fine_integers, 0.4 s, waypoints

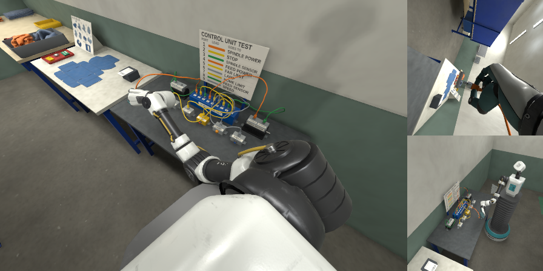R 699 -143 274, 92 -20 -35, 25 96 9, 3, tips 19 34 106, 19 59 107, 6 46 62, -10 43 56, -22 42 51. Base. Head -39 55. Camera 49 -49 730, 44 -36 -82, -63 -77 0
69891,-14340,27358,2998,19009,-840,325,1880,3381,10607,1866,5861,10750,649,4550,6229,-992,4309,5583,-2177,4183,5064,0,0,0,-6862,9592

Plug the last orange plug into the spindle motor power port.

69739,-14439,27464,2995,19011,-842,0,1960,4392,10145,2040,4859,10200,651,4552,6238,-1006,4308,5577,-2135,4185,5076,792,786,-181,-6856,9592
